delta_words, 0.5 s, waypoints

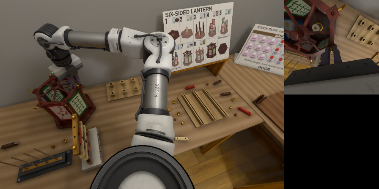R -306 451 419, 0 100 0, 62 0 79, 12. Base. Head 0 52. Camera 680, 0 79 62, 100 0 0

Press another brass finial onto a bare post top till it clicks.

R up 9 tipleft 1 open 18 B500500500 E500499
